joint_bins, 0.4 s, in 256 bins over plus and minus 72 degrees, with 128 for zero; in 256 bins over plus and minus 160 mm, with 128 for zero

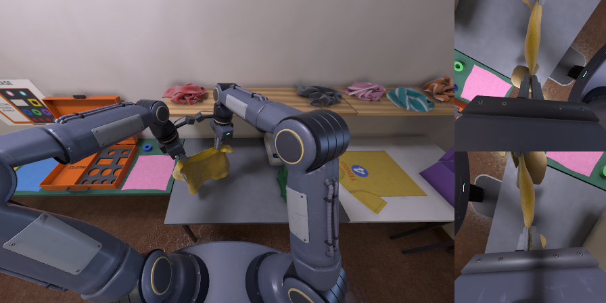R joints -40 45 -18 67 6 79 -90, 496 42 313, -8 17 -98, 90 44 0, 4. L joints 11 13 27 101 -18 67 -43, 430 172 312, 8 -17 -98, -89 -45 0, 4. Torso joints 520. Base. Head 0 48. Camera 52 1 772, 67 0 -74, 0 -100 0

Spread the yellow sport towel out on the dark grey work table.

128 136 134 116 124 135 113 5 127 118 125 138 129 125 149 5 128 128 128 128 128 128
